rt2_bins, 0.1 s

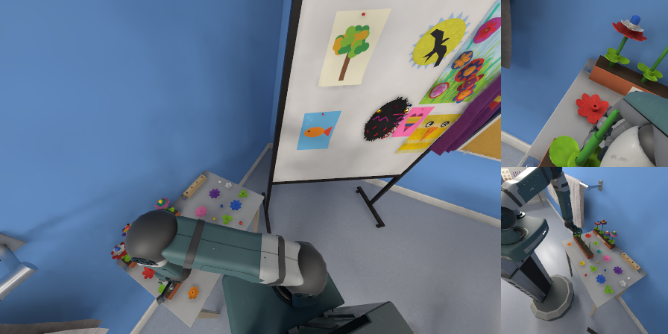R 235 463 70, -29 18 -94, 77 63 -12, 12, tips 17 28 106, 17 66 108, 7 44 71. Base. Camera 15 148 961, 64 -21 -74, -32 -95 0

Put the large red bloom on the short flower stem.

0 129 126 139 128 128 127 224 128 128 128 128 128 128 128 128 128 128 128 128
